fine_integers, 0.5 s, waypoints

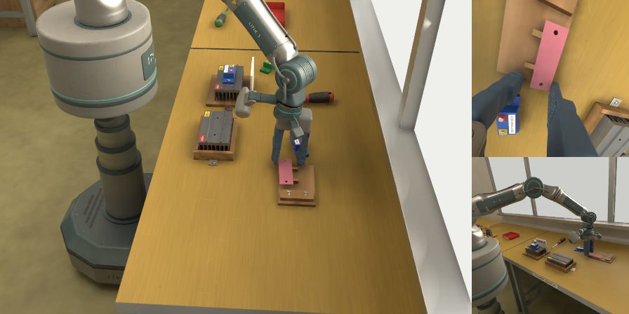R 583 -408 805, -13 0 -99, -99 -5 13, 48. Base. Camera 580 -1503 1666, -8 78 -62, 100 9 -1
58337,-40779,80538,22115,-20982,-1359,4817,0,0,0

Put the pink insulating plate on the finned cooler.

58282,-40789,80413,22118,-20983,-1352,2917,14,8,1
